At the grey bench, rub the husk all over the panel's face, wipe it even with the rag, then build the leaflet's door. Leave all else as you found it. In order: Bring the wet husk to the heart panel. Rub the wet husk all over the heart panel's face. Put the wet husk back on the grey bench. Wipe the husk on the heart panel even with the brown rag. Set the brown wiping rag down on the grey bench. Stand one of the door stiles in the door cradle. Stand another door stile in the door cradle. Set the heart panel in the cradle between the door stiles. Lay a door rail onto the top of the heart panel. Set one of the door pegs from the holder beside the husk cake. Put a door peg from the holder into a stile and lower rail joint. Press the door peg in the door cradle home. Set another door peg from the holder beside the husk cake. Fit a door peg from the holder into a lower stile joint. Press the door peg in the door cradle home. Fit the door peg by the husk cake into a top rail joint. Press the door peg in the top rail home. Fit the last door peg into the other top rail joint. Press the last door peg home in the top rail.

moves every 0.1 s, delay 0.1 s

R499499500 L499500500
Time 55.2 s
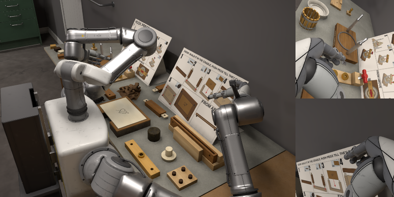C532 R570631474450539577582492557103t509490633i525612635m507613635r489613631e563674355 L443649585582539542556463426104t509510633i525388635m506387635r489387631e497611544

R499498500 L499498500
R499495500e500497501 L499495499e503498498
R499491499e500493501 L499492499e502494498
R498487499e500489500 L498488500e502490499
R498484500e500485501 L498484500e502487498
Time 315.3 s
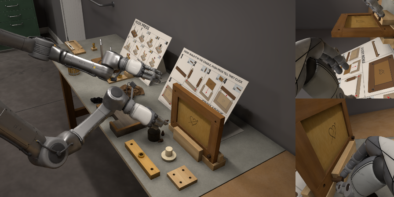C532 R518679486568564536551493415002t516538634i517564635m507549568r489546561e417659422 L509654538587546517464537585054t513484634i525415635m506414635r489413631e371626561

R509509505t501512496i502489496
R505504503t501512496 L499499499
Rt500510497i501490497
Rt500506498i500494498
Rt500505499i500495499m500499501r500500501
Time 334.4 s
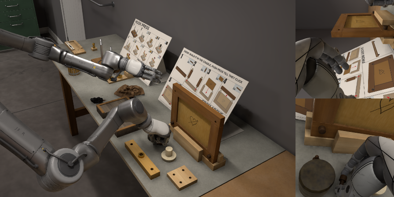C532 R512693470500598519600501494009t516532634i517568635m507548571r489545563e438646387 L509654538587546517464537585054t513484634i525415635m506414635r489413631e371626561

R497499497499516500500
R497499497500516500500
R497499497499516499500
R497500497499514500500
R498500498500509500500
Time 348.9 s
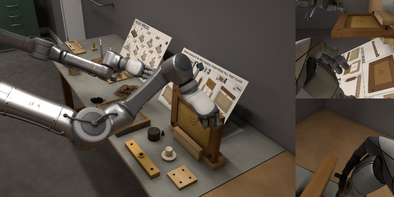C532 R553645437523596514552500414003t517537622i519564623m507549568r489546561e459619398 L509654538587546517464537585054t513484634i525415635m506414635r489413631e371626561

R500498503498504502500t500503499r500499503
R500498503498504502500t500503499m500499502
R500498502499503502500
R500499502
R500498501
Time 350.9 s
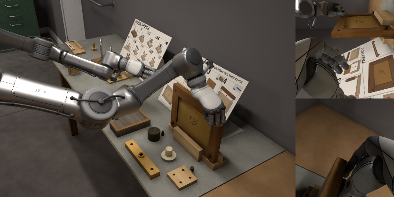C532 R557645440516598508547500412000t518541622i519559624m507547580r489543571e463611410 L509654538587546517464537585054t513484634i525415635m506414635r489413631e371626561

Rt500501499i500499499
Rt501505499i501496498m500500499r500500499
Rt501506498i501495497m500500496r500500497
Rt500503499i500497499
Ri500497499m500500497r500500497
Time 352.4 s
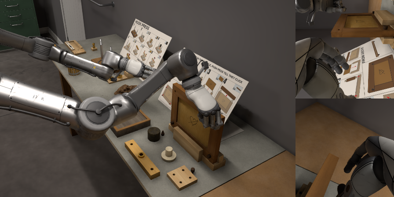C532 R551644436516598508547499412013t516530622i518572624m507547580r489543571e460617401 L509654538587546517464537585054t513484634i525415635m506414635r489413631e371626561

R490497495
hold
hold
hold
Rt500499501i500501502
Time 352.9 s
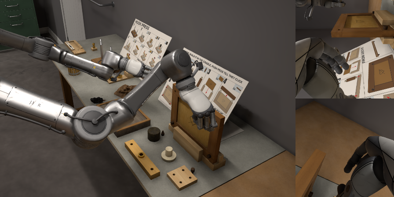C532 R548644434516598508547500412013t516530622i518572624m507547580r489543572e460618399 L509654538587546517464537585054t513484634i525415635m506414635r489413631e371626561

Rt498493507i498510508
Rt495479512i498524512
Rt494467510i499530509
Rt495470503i501524502
Ri501514498
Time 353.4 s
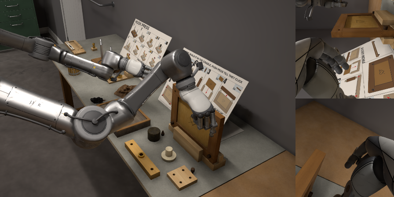C532 R548644434516598508547500412056t511503636i515603637m507547580r489543572e460618399 L509654538587546517464537585054t513484634i525415635m506414635r489413631e371626561

Rt499492498
hold
hold
R493503496499490507500t501506501i500496501
R488507493499479515500t501510501i500492501
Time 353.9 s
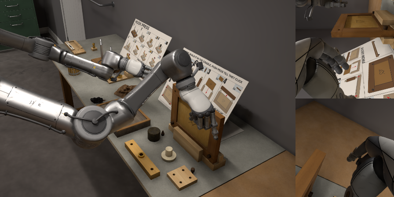C532 R547644434514599508549500413072t509490633i516611635m507547580r489543572e460618398 L509654538587546517464537585054t513484634i525415635m506414635r489413631e371626561

R487508491500475517500t502511500i500490500
R488507492500474516500t502510500i500490500e502493483
R489508494500474515500t502509500i500490500e502492484
R490508495501474514500t502510500i500490500
R490508495502473513500t502510500i500490500
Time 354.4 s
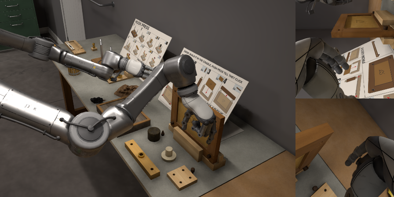C532 R540649429481598505581518444047t511507634i516595636m507547580r489543572e460616387 L509654538587546517464537585054t513484634i525415635m506414635r489413631e371627561

R490508496503472511500t502510500i500490500
R491508496503472510500t502510500i500489500
R492508496503471509500t501509500i500489500
R492508497504471507500t501507500i500489500
R492508498505471506500t501507500i500495500
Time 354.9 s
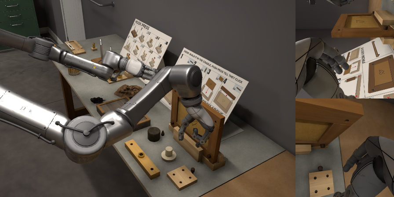C532 R536654427463593494592536488025t514521634i516579636m507547580r489543572e459615382 L509654538587546517464537585054t513484634i525415635m506414635r489413631e371626561

R492509498505471504500t501504500i500498500
R493509498506471503500i501494499m500500499r500500499
R493509499506471501500t500499500i500498500m499500500r500500499
R494508499507471500500t500502500i499498500r500500501
R495508499507471498500i500499500r500500501
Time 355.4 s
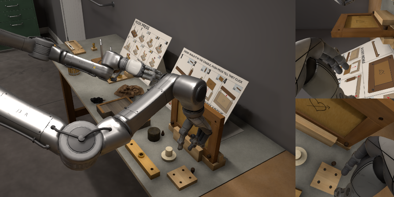C532 R532660425464591481579541546016t515527634i517571635m506547580r489543571e457615375 L509654538587546517464537585054t513484634i525415635m506414635r489413631e371626561

R495508499507472497500t501507498i501493498m500500498r500500498
R496508500508472495500t500502500i499500500m501500500r500500499
R496508501509472493500t500501500i500499500
R497509501509473492500t500504499i500496499m500500499r500500499
R498509501508473490500t500499500i500501500m500500501r500500501
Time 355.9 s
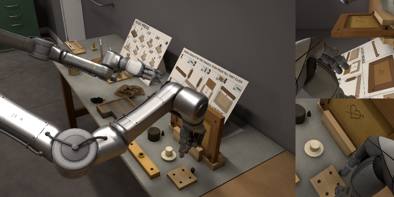C532 R532665425484597479546526585010t515531634i517569635m507547580r489543571e454617370 L509654538587546517464537585054t513484634i525415635m506414635r489413631e371626561

R499509501508474488500i499504501
R500509501509474487500t499497501
R500510501509475486500
R501510502509476484500
R502510502509478482500
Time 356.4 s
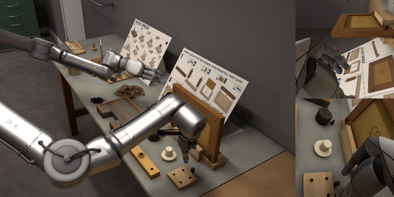C532 R534671427514599494503505600013t515530634i516571636m507547580r489543571e450622365 L509654538587546517464537585054t513484634i525415635m506414635r489413631e371626561

R503511502508479480500
R505511504508480479500
R506512505508481478500
R507513505507483478500
R508515505506486480500
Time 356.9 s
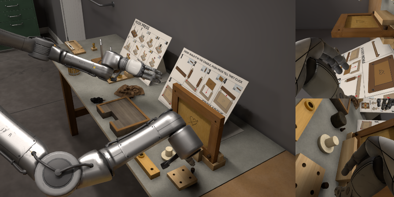C532 R538678429547586521465496594013t515530634i516571636m507547580r489543571e445629364 L509654538587546517464537585054t513484634i525415635m506414635r489413631e371626561

R505520504503492487500
R501522502501497494500
R499514501500499498500
R498504501
hold
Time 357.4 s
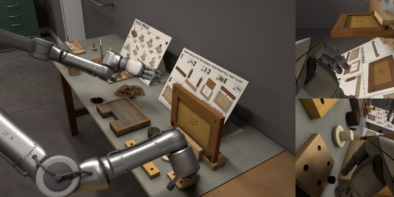C532 R541687431558576530455499589013t515530634i516571636m507547580r489543571e444633368 L509654538587546517464537585054t513484634i525415635m506414635r489413631e371626561

hold
hold
hold
R499501500
R499504500
R498505501499500500500
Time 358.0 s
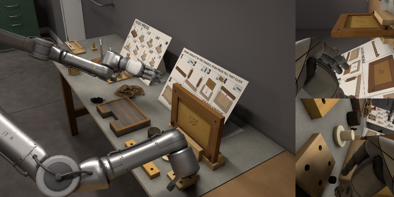C532 R541688431558576530455499589013t515530634i516571636m507547580r489543571e444633369 L509654538587546517464537585054t513484634i525415635m506414635r489413631e371626561

R498505501
R498505501
R498505501
hold
hold
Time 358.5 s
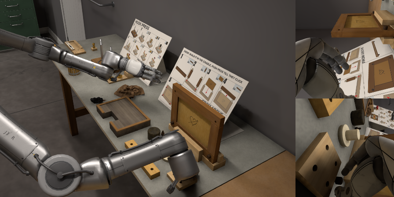C532 R541691431557576529455499589013t515530634i516571636m507547580r489543571e444634370 L509654538587546517464537585054t513484634i525415635m506414635r489413631e371626561

R499498500
hold
Rt500501500i500497500
Rt501505500i501494500
Ri501494500
Ri501494500
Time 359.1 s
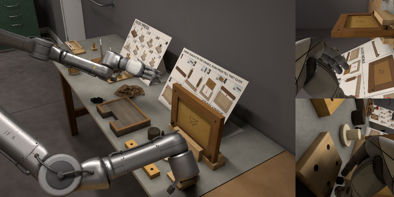C532 R541691431557576529455500589008t516533634i517567636m507547580r489543571e444634370 L509654538587546517464537585054t513484634i525415635m506414635r489413631e371626561

Rt500503501i500494500
Rt500503501i500494500
Rt500501500i500497499
Rt500507497i501493497m500500498r500500499
Rt501512495i502489495m500500496r500500497
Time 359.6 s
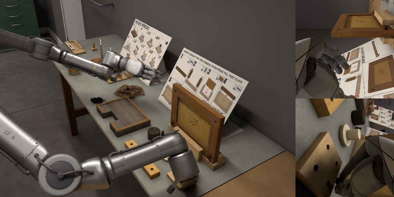C532 R541691431557576529455500589004t516534635i517562636m507547580r489543571e444634370 L509654538587546517464537585054t513484634i525415635m506414635r489413631e371626561

Rt501514495i502488495
Rt501513496i502488496m500500497r500500497
Rt501513496m500500497r500500497
Rt501512496m500500497r500500497
Rt501512497m500500497r500500497
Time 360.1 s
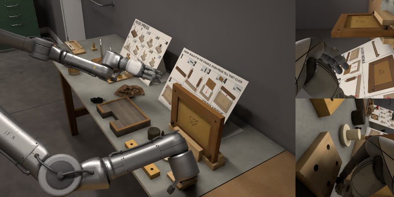C532 R541691431557576529455500589002t516536634i517561635m507547575r489543567e444634370 L509654538587546517464537585054t513484634i525415635m506414635r489413631e371626561

Rt501512497m500500497r500501497
R498498500t501512497m500500497r500501497
R498496500t501513496m500500497r500501497
R498492500t501513496m500500497r500501498
R498488500t501513496m500501497r500501498
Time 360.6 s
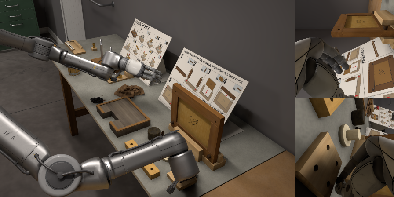C532 R541690431557576529455500589002t516536634i517561635m507547570r489545562e444634370 L509654538587546517464537585054t513484634i525415635m506414635r489413631e371626561

R498485500t501512496r500502499
R499483500t500512496
R499482500t500512496
R498488501t500512497
Rt500512497
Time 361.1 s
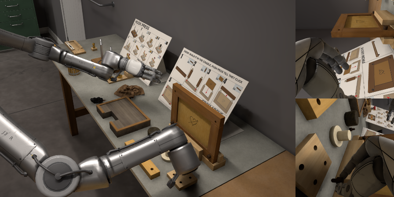C532 R541683431558576529455500589003t516536634i517561635m507548568r489547560e444632367 L509654538587546517464537585054t513484634i525415635m506414635r489413631e371626561

Rt500512496
Rt500513496
R498497500500501501500t500513496e504495502
R493492497500508509500t500512496
R489486494500515518500t500512496
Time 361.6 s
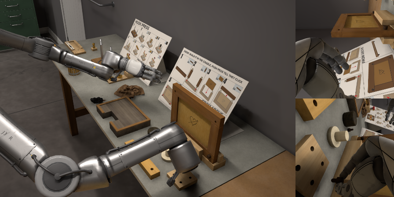C532 R541682431556578528457499590003t516536634i517561635m507548568r489547560e444630365 L509654538587546517464537585054t513484634i525415635m506414635r489413631e371626561

R488485493500519521500t500512496
R490485495500521521500t500512497
R492486495500522521500t500512497
R493486496501522520500t500513497
R494486497501522519500t500513496
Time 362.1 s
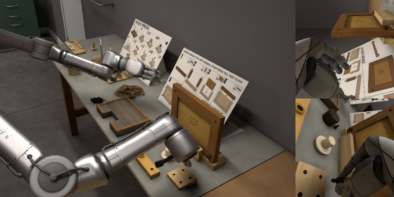C532 R535676427533594513492490599003t516536634i517561635m507548568r489547560e444627361 L509654538587546517464537585054t513484634i525415635m506414635r489413631e371626561

R494486497501523518500t500513496
R495486497502524517500t500513496
R496487497502524516500t500512496
R497487497502525515500t500512496
R498487498503525515500t500512496
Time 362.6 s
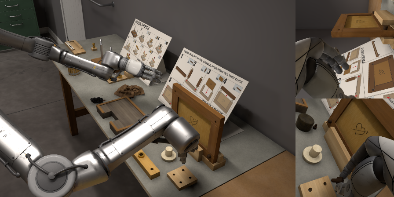C532 R532669425501600508542493590003t516536634i517562636m507548568r489547560e445625358 L509654538587546517464537585054t513484634i525415635m506414635r489413631e371626561

R499488498503525514500t500512496
R500488498503526513500t500512496
R500488499504526513500t500512496
R500488499505526512500t500512496
R501489499505527511500t500512496
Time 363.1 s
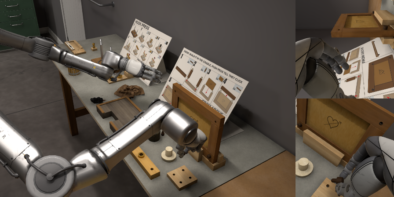C532 R532663424481596519580504560003t516536634i517561636m507548568r489547560e444625358 L509654538587546517464537585054t513484634i525415635m506414635r489413631e371626561

R501489500506527510500t500512496
R502489500506527510500t500512497
R503489500506527509500t500512497
R503489501507527508500t500512497
R502490502508527508500t500513496
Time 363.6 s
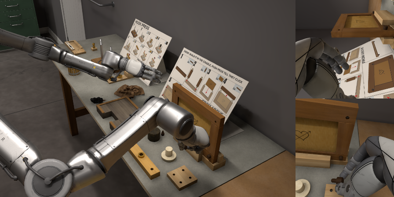C532 R534658425479589540598517515003t516536634i517561636m507548568r489547560e442629359 L509654538587546517464537585054t513484634i525415635m506414635r489413631e371626561

R503489502508528507500t500513496
R504490503508528507500t500513496
R504490503509527506500t500513496
R504490504510527505500t500513496
R505490504510527504500t500513496
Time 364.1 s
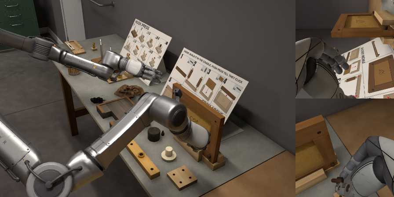C532 R537652427494578562590531469003t516536634i517561636m507548568r489547560e440635365 L509654538587546517464537585054t513484634i525415635m506414635r489413631e371626561

R505490505510527504500t500513496
R506490505510527503500t500513496
R506491506511527503500t500513496
R507491508512527502500t500513496
R508491509512526501500t500513496
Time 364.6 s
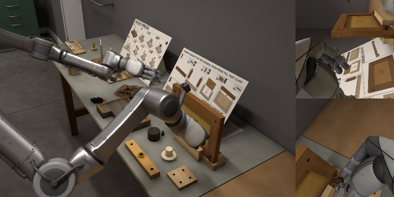C532 R542647429525565572562546437003t516536634i517561636m507548568r489547560e439642378 L509654538587546517464537585054t513484634i525415635m506414635r489413631e371626561

R511492510510523501500t500513496
R513493511508519501500t500513496
R514495511505511500500t500513496
R513497511501504500500t499513496e511491513
R508498506500501500500t499513496
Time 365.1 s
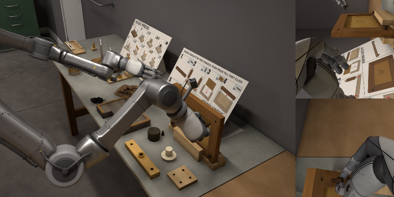C532 R550644434547555570539558428003t516536634i517561636m507548568r489547560e443642390 L509654538587546517464537585054t513484634i525415635m506414635r489413631e371626561

Rt499513496
Rt499513496
Rt499513496
Rt499513496
Rt499513496
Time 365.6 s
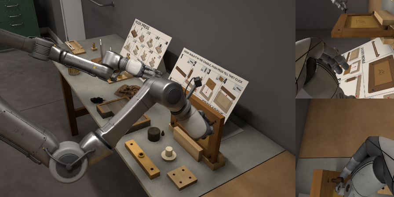C532 R552644435547555569539558428003t516536634i517561636m507548568r489547560e443641390 L509654538587546517464537585054t513484634i525415635m506414635r489413631e371626561

R499499502t499513496
R500499502t499513496
R501498502t499513496
R502498502t499513496
R502499502t499513496
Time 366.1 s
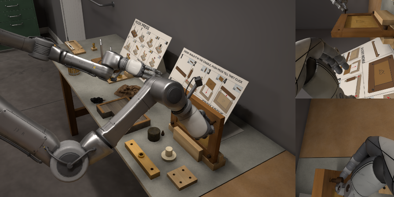C532 R553644436547555569539558428003t516536634i517561636m507548568r489547560e444640391 L509654538587546517464537585054t513484634i525415635m506414635r489413631e371626561

R501499502t499513496
R501499502t499513496
Rt499513496
Rt499513496
R498498501t499513496
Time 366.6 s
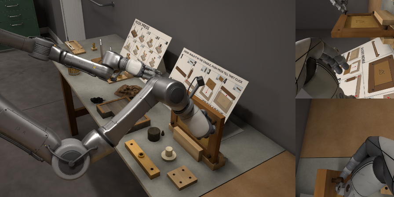C532 R554644437547555569539558428003t516536634i517561636m507548568r489547560e445640392 L509654538587546517464537585054t513484634i525415635m506414635r489413631e371626561

Rt499513496
Rt499513496
Rt500515495i503486495
Rt500518494i503483494
R499498501t500518494i503482493
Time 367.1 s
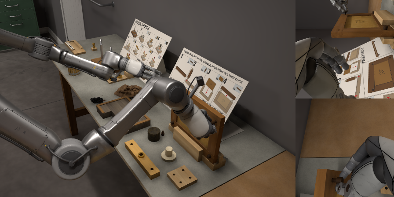C532 R554644437547555569539558428002t516536634i518562636m507548568r489547560e445640392 L509654538587546517464537585054t513484634i525415635m506414635r489413631e371626561

R500498501t500518494
R500498501t500518494
R499498501t500518494
Rt500518494
Rt500518494
Rt500518494
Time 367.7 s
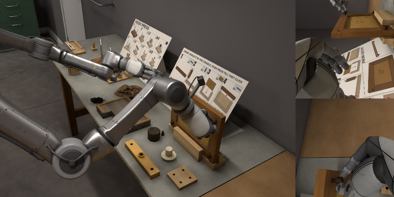C532 R555644437547555569539558428002t516536634i518562636m507548568r489547560e445640392 L509654538587546517464537585054t513484634i525415635m506414635r489413631e371626561

Rt500518494
Rt500518494
Rt500518494
R499498501499501500500t500518494
R500497502499501501500t500518494
R500497503499501502500t500518494
R500497502499501502500t500518494
Rt500518494
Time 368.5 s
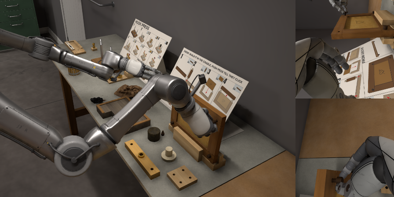C532 R555644438547557568536557427002t516537634i518562636m507548568r489547560e446638394 L509654538587546517464537585054t513484634i525415635m506414635r489413631e371626561

Rt500518494
Rt500518494
Rt500518494
Rt501518494
R499498501t501518494
R500498502499501500500t501518494
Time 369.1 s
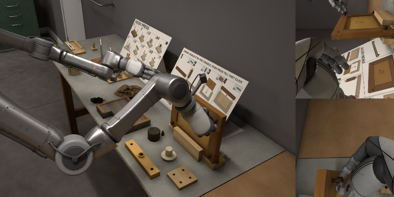C532 R555643438547557567536557426002t516536634i518562636m507548568r489547560e447638394 L509654538587546517464537585054t513484634i525415635m506414635r489413631e371626561

R500498502499501501500t501518494
Rt501518494
R500498501t501518494
R500498502499501501500t501518494
Rt501518494
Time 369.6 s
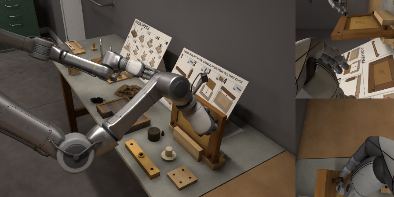C532 R556643438547558566535557426002t516537634i518562636m507548568r489547560e448636395 L509654538587546517464537585054t513484634i525415635m506414635r489413631e371626561

Rt501518494
Rt501518494
Rt501518494
Rt501518494
R500498501t501518494
R500498502t501518494
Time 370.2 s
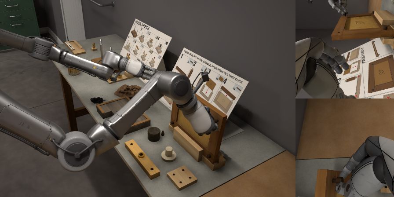C532 R556643438547559566533557425002t516537634i518562636m507548568r489547560e448636396 L509654538587546517464537585054t513484634i525415635m506414635r489413631e371626561

R501498502t501518494
R501498502t501518494
Rt501518494
R500499502t501518494
Rt501518494
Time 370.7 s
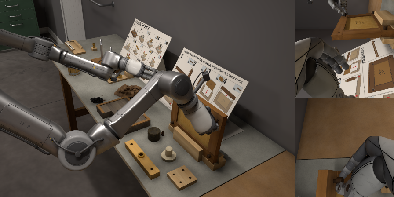C532 R557643438547559566533557425002t516537634i518562636m507548568r489547560e448636396 L509654538587546517464537585054t513484634i525415635m506414635r489413631e371626561

Rt502518494
Rt502518494
R500499502t502518494
R500499503t502518494
R501498503t502518494
R501498503t502518494
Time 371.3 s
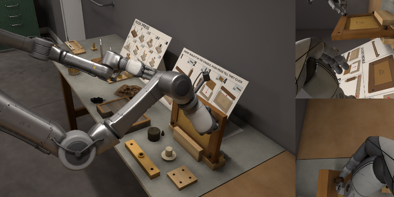C532 R557643439547559566534557425002t516537634i518562636m507548568r489547560e449635397 L509654538587546517464537585054t513484634i525415635m506414635r489413631e371626561

Rt502518494
Rt502518494
Rt502518494
R499499502t502518494
R498499501t502518494
Rt502518494
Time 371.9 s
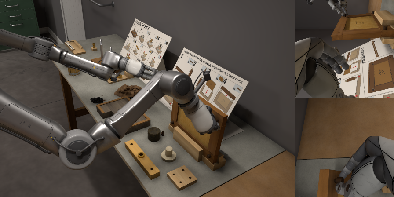C532 R557643439547559566533557425002t516537634i518562636m507548568r489547560e449635397 L509654538587546517464537585054t513484634i525415635m506414635r489413631e371626561

R499498501t502518494
Rt502518494
Rt502515495i502485494
R499499501t501506498i501494498
Rt500499500i500501500
hold
